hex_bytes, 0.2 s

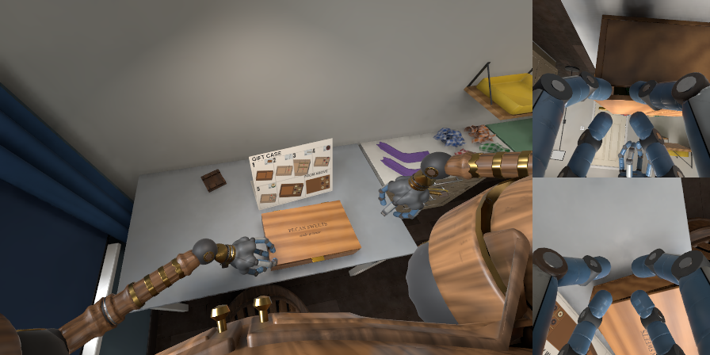R 507 778 378, 0 100 0, -81 0 -58, 39, tips 0 -29 178, 29 0 179, 0 29 179, -29 0 179. L 12 890 211, 76 64 9, -57 60 56, 34, tips 0 26 178, 28 0 179, 0 -28 178, -27 0 179. Base. Camera 1005, 0 83 56, 100 0 0

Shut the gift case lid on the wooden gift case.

800800800800800800CD480080080080080080080080080080080080081F8218057EB7F4816D0680080E806800800800800800800800800800800800800
